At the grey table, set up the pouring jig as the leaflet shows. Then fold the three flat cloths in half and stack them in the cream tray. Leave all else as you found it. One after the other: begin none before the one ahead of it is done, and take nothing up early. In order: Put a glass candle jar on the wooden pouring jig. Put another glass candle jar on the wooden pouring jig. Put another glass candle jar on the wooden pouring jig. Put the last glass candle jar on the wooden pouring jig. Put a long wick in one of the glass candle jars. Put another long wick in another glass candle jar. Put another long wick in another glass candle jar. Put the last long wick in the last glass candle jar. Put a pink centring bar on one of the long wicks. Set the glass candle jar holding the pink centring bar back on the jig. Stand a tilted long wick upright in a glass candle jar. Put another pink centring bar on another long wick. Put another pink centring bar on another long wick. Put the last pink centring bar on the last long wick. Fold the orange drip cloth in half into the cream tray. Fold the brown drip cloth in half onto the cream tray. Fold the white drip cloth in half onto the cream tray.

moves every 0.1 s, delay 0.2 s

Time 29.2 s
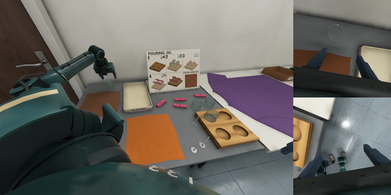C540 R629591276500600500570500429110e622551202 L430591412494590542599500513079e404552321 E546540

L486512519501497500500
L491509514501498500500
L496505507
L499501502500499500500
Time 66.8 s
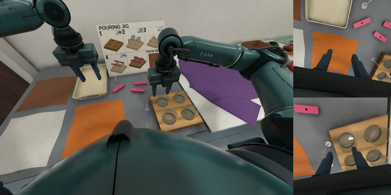C551 R513586322500600500598500521048e587545320 L444569328500600500598500521051e390519277 E488552

R475503494500500500495
R485507496500500500495
R494510498500500501495
R499507500500500501495
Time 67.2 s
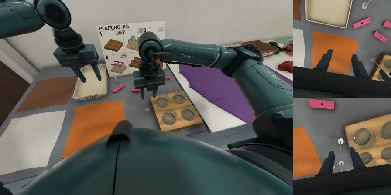C551 R502588320501600500598499521038e576546324 L444570328500600500598500521051e390519277 E488552

R500502500500500500495
R500500500500500500495
R500500500500500500495
hold
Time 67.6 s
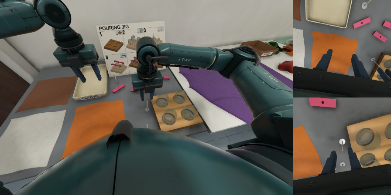C551 R501590320500600500598500521028e576547324 L444570328500600500598500521051e390519277 E488552

R500503500
R500506500500500500497
R501510500
R501512499
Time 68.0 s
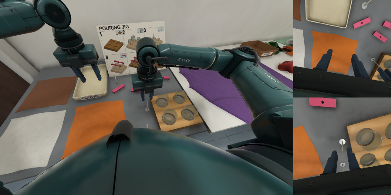C551 R501591320500600500598500521023e576548324 L444570328500600500598500521051e390519277 E488552

R501512499
R500511499
R500509500
R500506500500500500497
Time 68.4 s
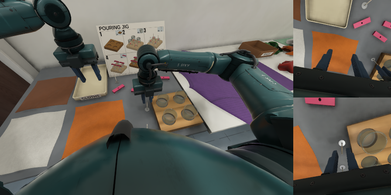C551 R502596319500600500598500521023e576550323 L444570328500600500598500521051e390519277 E488552

hold
R500501500
hold
hold
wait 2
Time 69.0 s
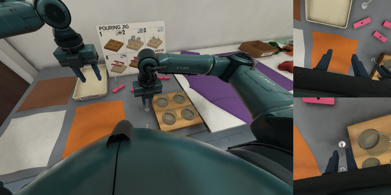C551 R501598319500600500598500521020e577551323 L444570328500600500598500521051e390519277 E488552

R500500500500500500496
hold
R500500500500500500496
hold
R500500500500500500497
hold
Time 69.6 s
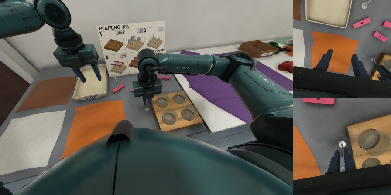C551 R501598319500600500598500521012e577551323 L444570328500600500598500521051e390519277 E488552

R500500500500500500497
hold
hold
hold
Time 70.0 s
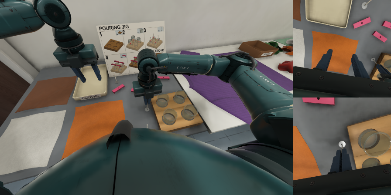C551 R501598319500600500598500521003e577551323 L444570328500600500598500521051e390519277 E488552

hold
hold
R500494500
R500487500
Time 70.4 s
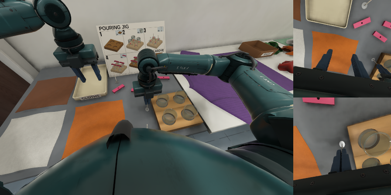C551 R501598319500600500598500521002e577551323 L444570328500600500598500521051e390519277 E488552

R500479500
R500473500
R500469500e499480503
R500466500e500469503
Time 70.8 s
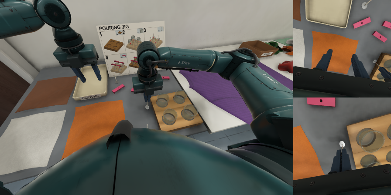C551 R502589319500600500598500521002e576547324 L444570328500600500598500521051e390519277 E488552

R503466501500500500500e505466500
R509469503e509470497
R519480505e521480493
R529492508
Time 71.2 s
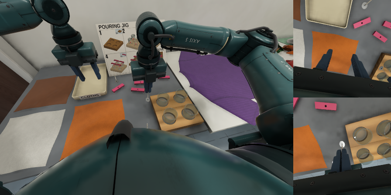C551 R503574320500600500598500521002e578533324 L444569328500600500598500521051e390518277 E488552

R533498509
R534499509
R534500509
R534500510
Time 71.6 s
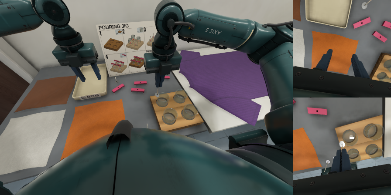C551 R517572324500600500598500521002e591532319 L444569328500600500598500521051e390518277 E488552

R534500510
R534500509500500500500
R534500509
R533502509
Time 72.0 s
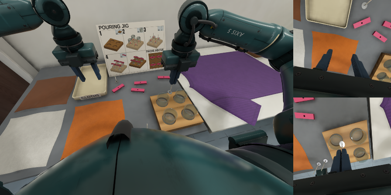C551 R532572328500600500598500521002e604534311 L444569328500600500598500521051e390518277 E488552

R528511508
R520521505
R511525503
R503524501
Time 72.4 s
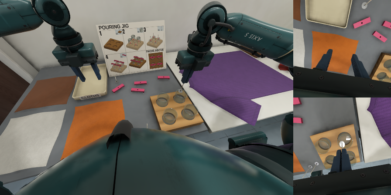C551 R544576331500600500598500521002e612536303 L444569328500600500598500521051e390518277 E488552

R500519500
R500513500e501501499
R500506500
hold
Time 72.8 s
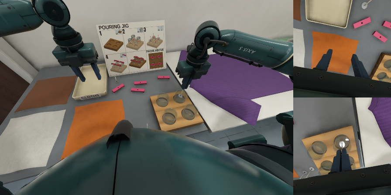C551 R544585332500600500598500521002e614539302 L444569328500600500598500521051e390518277 E488552

hold
R500502500
R500504500
R499505499
R499506499
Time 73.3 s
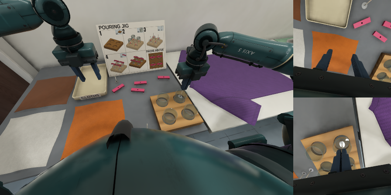C551 R545586332500600500598500521002e614539302 L444569328500600500598500521051e390518277 E488552

R500506500
R501505500
R500504500
R500504500
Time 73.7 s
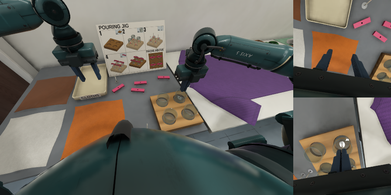C551 R544588332500600500598500521002e614540302 L444569328500600500598500521051e390518277 E488552

R500503500
R500502500
R500502500
hold
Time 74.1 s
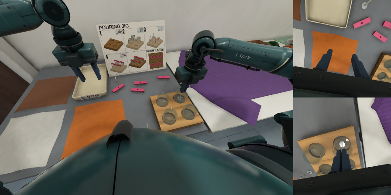C551 R544590332500600500598500521002e614540302 L444569328500600500598500521051e390518277 E488552

R500501500
R500502500
R500502500
R500500500
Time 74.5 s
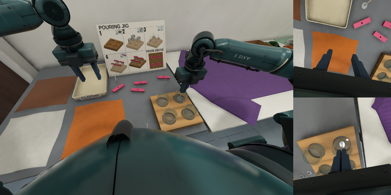C551 R544590332500600500598500521002e614541302 L444569328500600500598500521051e390518277 E488552

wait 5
R500500500500500500520
hold
hold
hold
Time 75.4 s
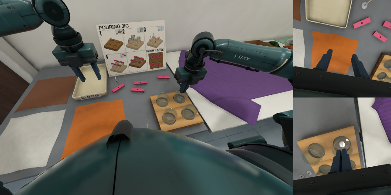C551 R544590332500600500598500521012e614541302 L444569328500600500598500521051e390518277 E488552

hold
hold
R500493500
R499486500
R496480496
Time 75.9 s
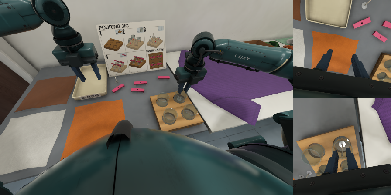C551 R544590332500600500598500521022e614540302 L444569328500600500598500521051e390518277 E488552

R491478491500499500500
R482485483
R475496476
R471501473
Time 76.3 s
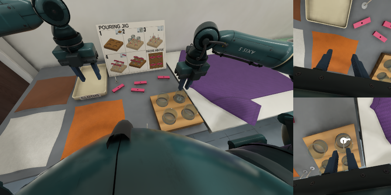C551 R542582329500600500598500522022e612538304 L444569328500600500598500521051e390518277 E488552

R471502472500500500503
R471502472
R471502472e474498520
R471502473e471497519
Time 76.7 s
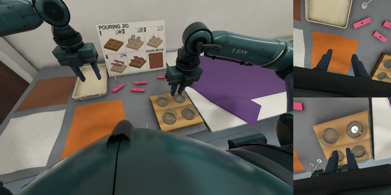C551 R529582317500600501598500522025e603538312 L444569328500600500598500521051e390518277 E488552

R471502472e468498519
R471501472e466498518
R471501473e463498517
R471502473e460498515
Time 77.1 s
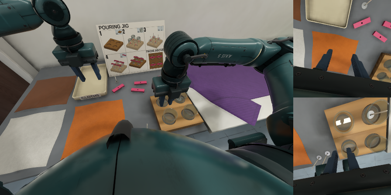C551 R517583304500600501598500522025e588537320 L444569328500600500598500521051e390518277 E488552

R472503473
R477507478
R484511485
R493513492
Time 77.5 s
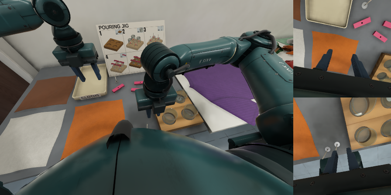C551 R505584293500600501597500522025e571536326 L444569328500600500598500521051e390518277 E488552

R498513498
R500508500
hold
hold
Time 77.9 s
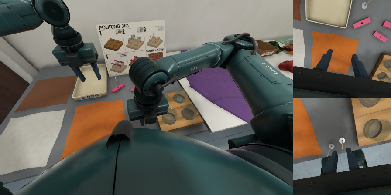C551 R502589290500600501598500522025e568539326 L444568328500600500598500521051e390518277 E488552

R500502500
R500505501500500500497
R500509501499501500497
R500511501499501499497
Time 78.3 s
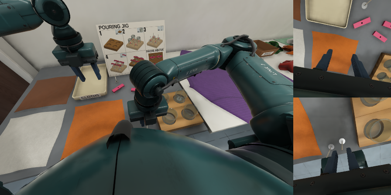C551 R502590290500600500597500522024e568540326 L444569328500600500598500521051e390518277 E488552

R500512500
R500511500
R500508500
R500505501
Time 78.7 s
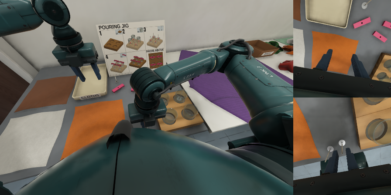C551 R502595290501600499598500521021e568543326 L444569328500600500598500521051e390518277 E488552

hold
R500501500
hold
hold
R500500500500500500497
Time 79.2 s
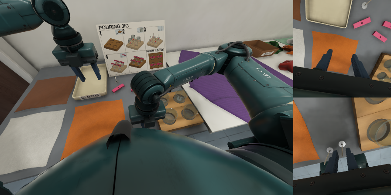C551 R502597290500600500598500521021e568544326 L444569328500600500598500521051e390518277 E488552

hold
R500500500500500500497
hold
R500500500500500500497
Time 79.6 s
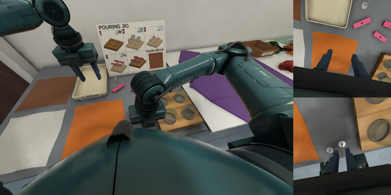C551 R502597290500600500598500521016e568544326 L444569328500600500598500521051e390518277 E488552

hold
R500500500500500500497
hold
R500500500500500500497
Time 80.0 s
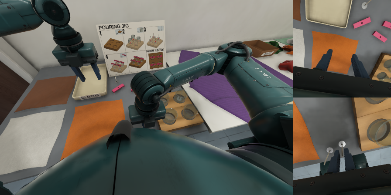C551 R502597290500600500598500521010e568544326 L444569328500600500598500521051e390518277 E488552

hold
R500500500500500500497
hold
hold
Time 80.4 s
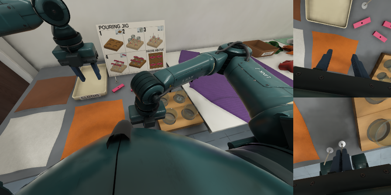C551 R502597290500600500598500521003e568544326 L444569328500600500598500521051e390518277 E488552

hold
hold
R500493500500500500507
R500486500
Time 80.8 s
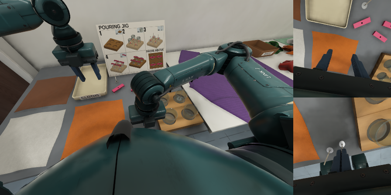C551 R502597290500600500598500521002e568544326 L444569328500600500598500521051e390518277 E488552

R500478500
R500471500
R500466500
R500464500
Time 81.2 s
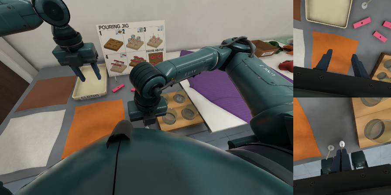C551 R502587290500600500598500521002e568539326 L444569328500600500598500521051e390518277 E488552

R507466503
R515471506
R526484509
R533495512500500500500
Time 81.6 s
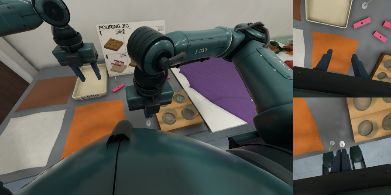C551 R505573291500600500598500521002e571531325 L444569328500600500598500521051e390518277 E488552

R536500514e546502484
R537500513500500500500
R536500513
R536500514
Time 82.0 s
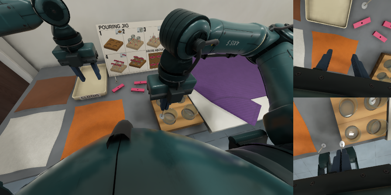C551 R520571297500600500598500521002e591532319 L444568328500600500598500521051e390518277 E488552

R536500514
R536500513
R537501513
R535502513
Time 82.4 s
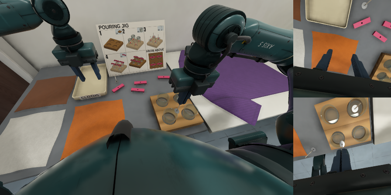C551 R536571303500600500598500521002e609535307 L444568328500600500598500521051e390518277 E488552

R530510512
R524519509501500500500
R514524505
R505524501
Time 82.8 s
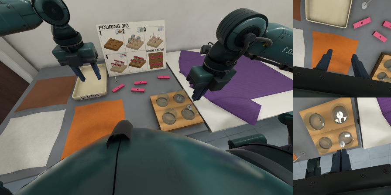C551 R549576308500600500598500521002e621538293 L444568328500600500598500521051e390518277 E488552

R500520500
R499515500
R500507500
R500502500
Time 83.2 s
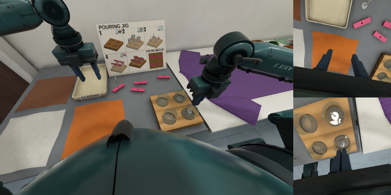C551 R550585309500600500598500521002e623540290 L444568328500600500598500521051e390518277 E488552

hold
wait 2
R500502499
R500505499
R500506499
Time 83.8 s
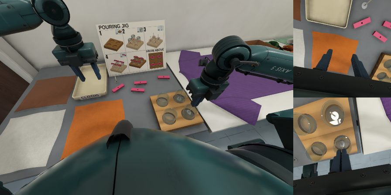C551 R550585309500600500598500521002e623541290 L444568328500600500598500521051e390518277 E488552

R500505499
R500505500
R500505500
R500504500
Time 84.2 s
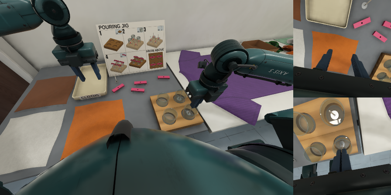C551 R550588308500600500598500521002e623541290 L444568328500600500598500521051e390518277 E488552

R500503500
R500502500
R501502500
hold
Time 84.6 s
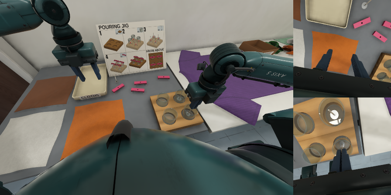C551 R550589308499600500598500521002e623542289 L444568328500600500598500521051e390518277 E488552

R500502500
hold
R500502500
R500500500
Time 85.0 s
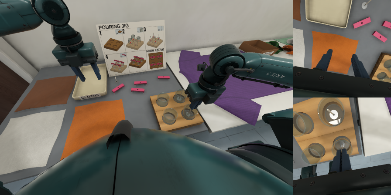C551 R550590308500600500598500521002e623542289 L444568328500600500598500521051e390518277 E488552

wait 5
R500500500500500500520
hold
hold
hold
hold
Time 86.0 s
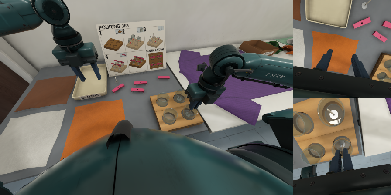C551 R550590308499600500598500521017e623542289 L444568328500600500598500521051e390518277 E488552

hold
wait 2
R500494500
R499486500
R496480499500500499500
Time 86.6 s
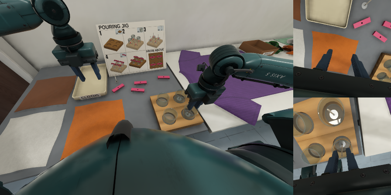C551 R550589308499600500598500521022e623542289 L444568328500600500598500521051e390518277 E488552

R490478496
R479485492
R469495488
R465501487
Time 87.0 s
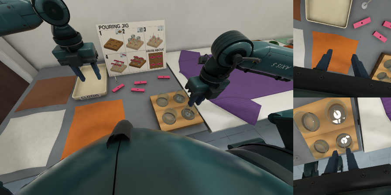C551 R545581306500600500598500521022e619540296 L444568328500600500598500521051e390518277 E488552

R465502486499500500500
R465502486e463500532
R464502486500500500503e459499531
R464502486e457498528
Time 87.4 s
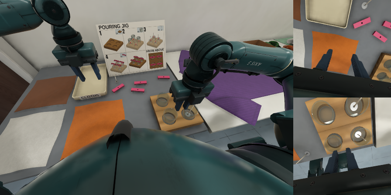C551 R530582300501600500598499521022e603542311 L444569328500600500598500521051e390518277 E488552

R464502486e456500525
R465501486
R465501486
R465501487
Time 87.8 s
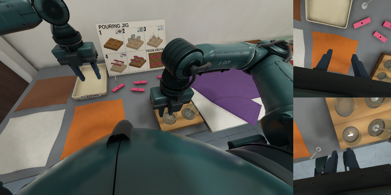C551 R515581294501600500598499521025e583540322 L444567328500600500598500521051e390518277 E488552

R465502486
R465502486
R466503487
R473507490
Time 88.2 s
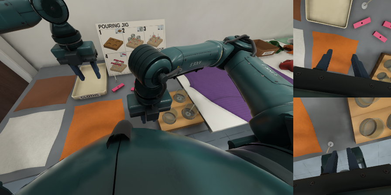C551 R499582288501600500598499521025e562540327 L444567328500600500598500521051e390518277 E488552

R481511493
R491513496
R497512498
R500507500
